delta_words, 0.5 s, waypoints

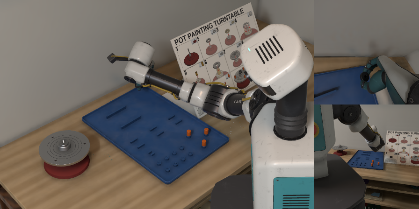R -67 1120 1554, 0 100 0, -2 0 100, 24, tips 15 26 124, 24 65 125, 6 65 125, -10 41 57, -22 41 52. Base. Camera 1930, 0 62 79, 100 0 0

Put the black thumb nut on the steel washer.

R left 34 up 45 near 32 ccw 22 close 15t501513497i499494499m500494498r499501499l500501499 B500500500
